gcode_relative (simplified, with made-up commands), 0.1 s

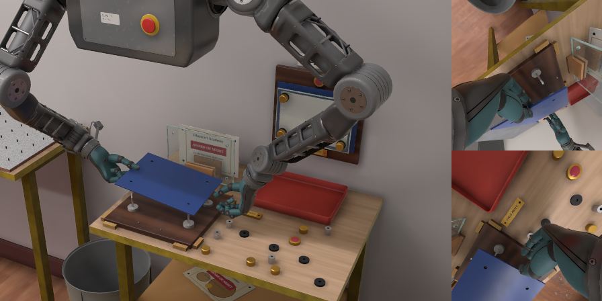R 87 -155 88, 0 93 -37, -1 -37 -93, 18, tips 15 30 124, 23 64 125, 6 64 125, -10 40 66. L 90 119 113, 0 -99 14, 1 14 99, 0, tips 14 -39 124, 23 -52 126, 7 -53 124, -11 -43 56. Base. Camera -1231 -764 1025, 80 36 -47, 42 -91 1

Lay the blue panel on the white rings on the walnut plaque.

T1 G91 G1 X0.0 Y0.0 Z0.0 A0.0 B0.0 C0.0 S18.6
